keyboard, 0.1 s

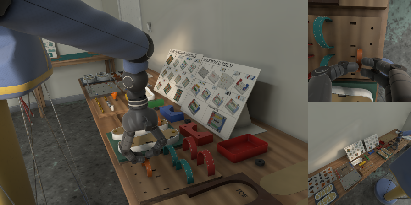R -70 437 751, 0 100 0, -95 0 -31, 5, tips 0 -15 158, 15 14 160, -15 13 160. Base. Camera 474, -3 32 95, 100 9 0

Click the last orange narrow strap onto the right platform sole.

> d1 r1
